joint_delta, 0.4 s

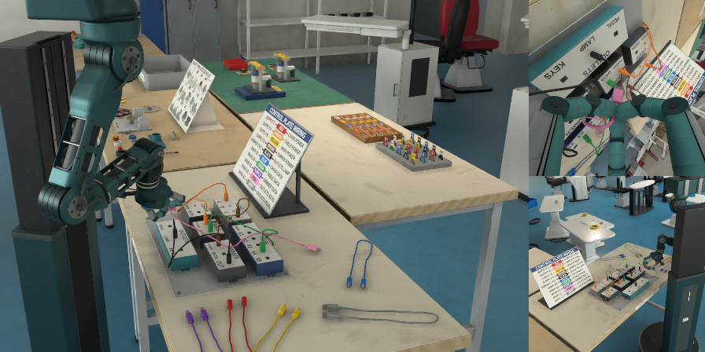R joints -66 -37 143 13 -98 1, 115 206 1005, 13 75 -65, 39 57 72, 1, tips 0 -10 138, 6 3 135, -9 5 137. Torso joints 828. Base. Camera 681 -1324 1744, -18 91 -37, 98 19 0

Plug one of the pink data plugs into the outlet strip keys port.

R504527499611493864499t500505497i498499498m506496496 B500500500
